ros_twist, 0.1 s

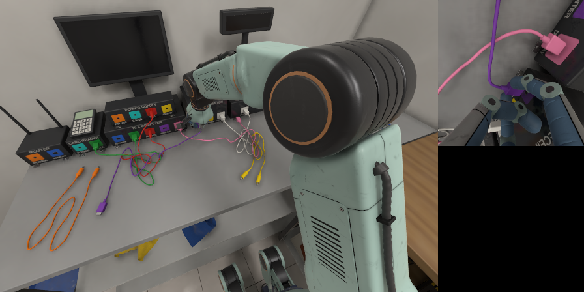R 620 67 42, 41 -3 -91, 91 -4 41, 21, tips 0 28 102, 14 0 145, -14 0 145. Base. Head -21 47. Camera 90 182 490, 64 -24 -73, -35 -94 0

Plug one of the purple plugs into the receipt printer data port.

twist: {linear: {x: 0.017, y: 0.004, z: 0.001}, angular: {x: 0.00, y: 0.00, z: 0.00}}
gripper: {position: 0.006}
thumb: {thumb_x: 0.000, thumb_y: 0.000, thumb_z: 0.000}
index: {index_x: 0.000, index_y: 0.000, index_z: 0.000}
middle: {middle_x: 0.000, middle_y: 0.000, middle_z: 0.000}
cmd_vel: {linear: {x: 0.000, y: 0.000}, angular: {z: 0.00}}
head: {pan: 0.00, tilt: 0.00}
